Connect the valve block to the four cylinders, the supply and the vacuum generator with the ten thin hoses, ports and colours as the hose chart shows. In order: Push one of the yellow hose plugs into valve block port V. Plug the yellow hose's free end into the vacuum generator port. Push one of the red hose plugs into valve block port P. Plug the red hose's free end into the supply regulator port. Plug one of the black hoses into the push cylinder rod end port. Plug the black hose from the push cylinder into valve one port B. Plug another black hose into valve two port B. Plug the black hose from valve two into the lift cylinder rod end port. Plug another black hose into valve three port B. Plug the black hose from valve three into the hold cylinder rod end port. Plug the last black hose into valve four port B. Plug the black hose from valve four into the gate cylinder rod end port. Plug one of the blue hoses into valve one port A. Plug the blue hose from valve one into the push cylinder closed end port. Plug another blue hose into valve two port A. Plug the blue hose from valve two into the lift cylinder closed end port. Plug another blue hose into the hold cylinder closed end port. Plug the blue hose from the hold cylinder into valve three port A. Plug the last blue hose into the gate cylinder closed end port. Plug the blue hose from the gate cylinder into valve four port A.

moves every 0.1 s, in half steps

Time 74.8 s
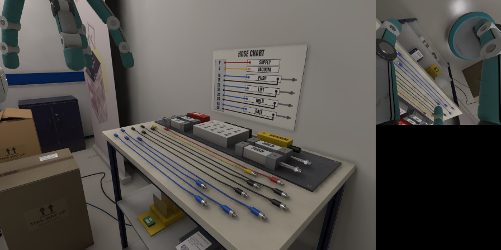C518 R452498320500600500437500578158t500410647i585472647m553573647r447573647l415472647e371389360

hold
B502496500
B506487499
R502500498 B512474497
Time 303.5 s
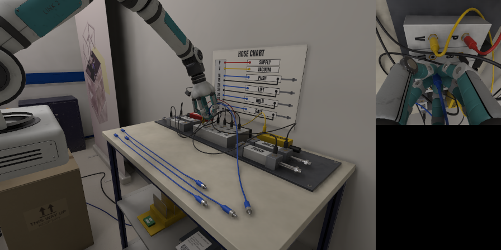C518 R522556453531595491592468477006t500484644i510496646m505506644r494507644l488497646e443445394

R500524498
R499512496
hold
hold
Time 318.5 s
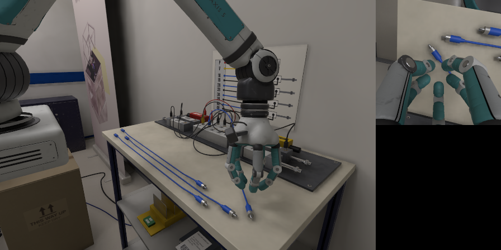C518 R532565344497598479511521597027t500478647i521493647m513517647r488518647l479493647e456437350

hold
hold
R494510487500498498500
R491522477
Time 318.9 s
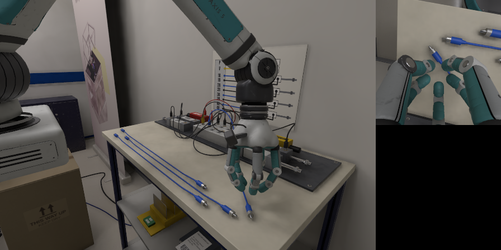C518 R532567343498598480511521597027t500478647i521493647m513517647r488518647l479493647e456437350

R490530474500498500500
R493534479
R494530487500498500500
R497524495
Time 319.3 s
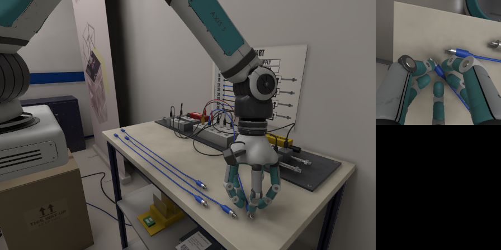C518 R531573339498598480510520597027t500478647i521493647m513517647r488518647l479493647e459440348

R498518500
R498512500
hold
hold
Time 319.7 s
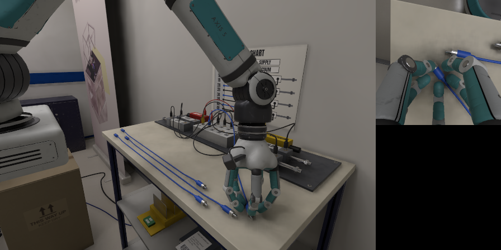C518 R531576339499598479509521597027t500479646i521493647m513517647r488518647l479493647e461441348

R496504497
R497504493
R495502491
R495502491t500500501i498501500m499499500r501498500l502501500
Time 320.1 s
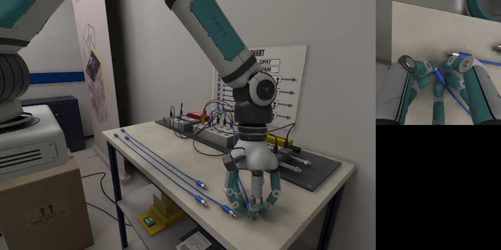C518 R531576338499598479509521597027t500479646i521493647m513517647r488518647l479493647e461441348

R495502493t500504501i495502500m497496500r503495500l506502500
R497502493t500500501i495502500
Rt500499500i494502500m497496500r503495500l506502500
R496502497i494502500m497496500r504495500l506502500
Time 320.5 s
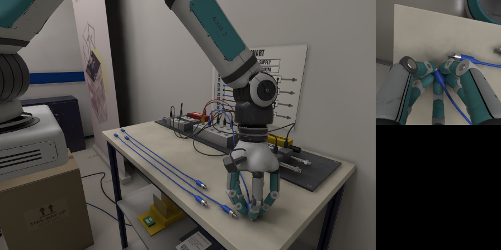C518 R531576337499598479509521597020t500480647i516495647m510514647r490514647l485495647e461441348

Ri494502499m500500499r501499499l506502499
R495500495i494502499l507502499
Rt500502499i496501497m496496497r504495497l505501497
R496498497t500505498i492502495m493491496r507490495l508502495
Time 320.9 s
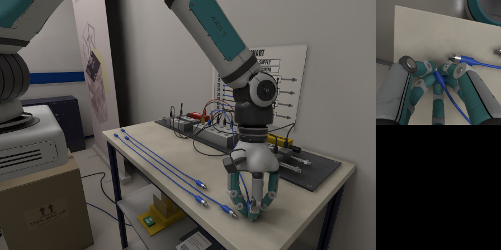C518 R530576336499598479509521597018t500480646i513496647m510513646r491512647l488497648e461441347

R498494500t500505498m493491496
R498488500i491502495m494493496r506493496l509502495
R498480500m495495497r505495497
R496476499m497497498
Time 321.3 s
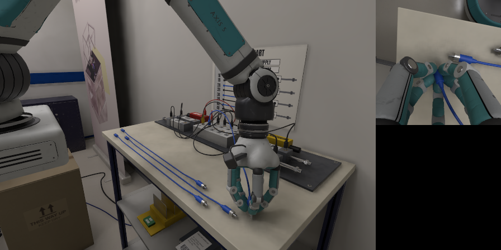C518 R530573336498598479509521597012t500483645i513496647m508510646r493509646l488496647e459440347

R498484500
R498494500
Rr503496497
hold
R498496500t500505498i487503493m495494496r505493495l513504492
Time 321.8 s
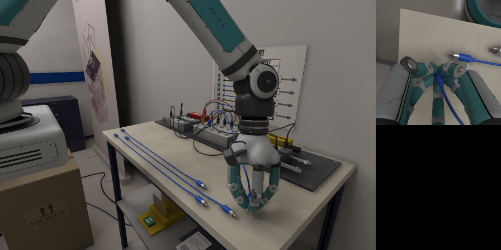C518 R530572336498598480510521597012t500483645i513496647m508510646r493509646l488496647e458439347

R499484506t500512494i477506485m489485489r511485488l523507484
R500470514t500519487i467509473m483477478r518476477l532510472
R500450526502500500500t500520486i466510471m483476477r518476476l534510470
R503434537504502499500t500519487m483478478r517477478
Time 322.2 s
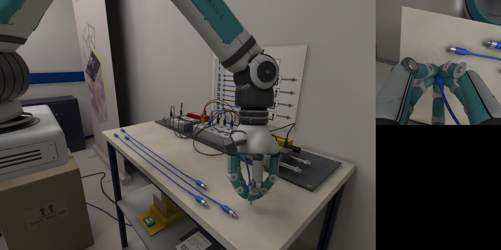C518 R531566340498598480509520598007t500485644i512496646m506508644r495508645l490497646e455436348

R507422553510506497500i467509473m484478479l533509473
R509418568514508498500r516477479
R515426581518508499500l533509472
R520438590522510499500
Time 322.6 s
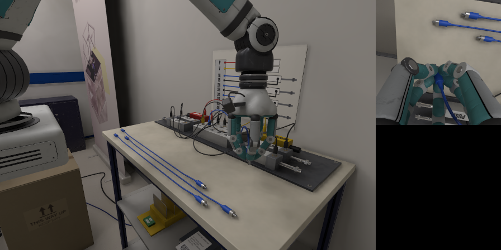C518 R533549355499599490515510598007t500485644i512496646m506508644r495508645l490497646e448431351

R525450594525512497500
R526460599525512495500
R526466603525512493500
R526466603525512493500i467509472m484478480r515477480
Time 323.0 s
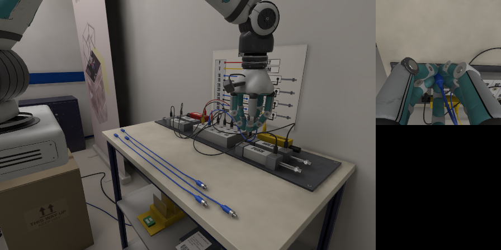C518 R539540377502600507524492597007t500485644i512496646m506508644r495507645l490497646e448431355

R526466603523512493500
R528472601523510493500
R526490599521508495500
R524512588517508494500
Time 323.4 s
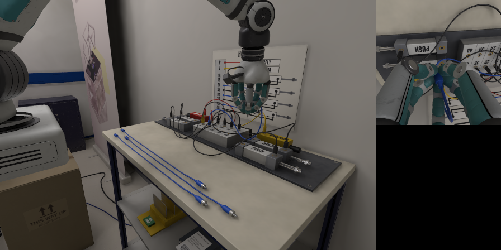C518 R545534400508597523530476592007t500485644i512496646m506508644r494507645l490497646e450434360

R518538561511506495500i466508471m485478480l534509471
R508558529507504497500
R501558508
R498544498
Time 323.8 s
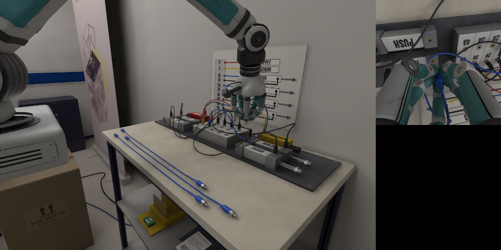C518 R548545410510596527533471590007t500485644i512496646m506508644r495507645l490496646e455438364

R498522498
Rt500519487i468511473m482477476r518476475l532511473
hold
R498498498502500500500
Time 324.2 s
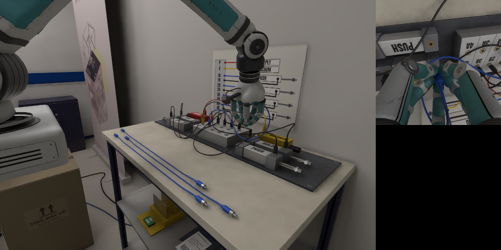C518 R548548410511595528533470590006t500485644i512497646m506508644r495507645l490497646e456439364

hold
hold
R493518493502500498500
R490538488507500497500
